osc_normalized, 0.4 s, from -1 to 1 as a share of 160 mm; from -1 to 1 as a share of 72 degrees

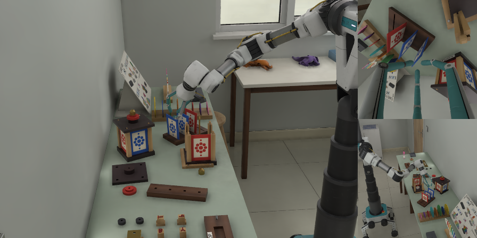R 660 -324 155, 30 -52 -80, 83 56 -5, 24, tips 0 -19 199, 16 9 199, -16 9 199. Base. Camera 708 1389 872, -4 -92 -40, -100 5 -3

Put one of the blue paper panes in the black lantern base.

[0.051, -0.093, -0.134, 0.000, 0.000, 0.000, 0.73, 0.000, 0.000, 0.000, 0.000, 0.000, 0.000, 0.000, 0.000, 0.000, 0.000, 0.000, 0.000]
